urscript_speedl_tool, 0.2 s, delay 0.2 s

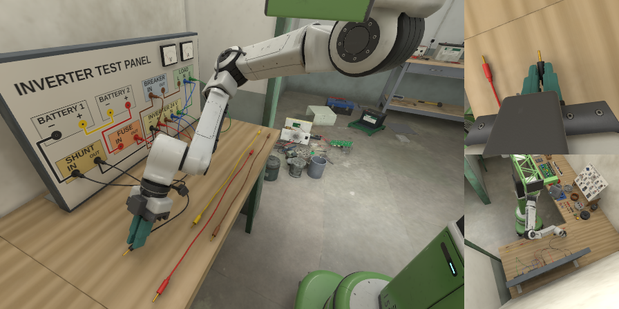R -208 466 294, -31 82 -48, -84 0 55, 10. Base. Camera 518, 3 57 82, 100 -5 0

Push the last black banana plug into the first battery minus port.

speedl(in_tool([0.074, 0.094, -0.097, -0.40, 0.00, 0.57]), a=5)
rq_move(254)
set_base([0.000, 0.000, 0.00])
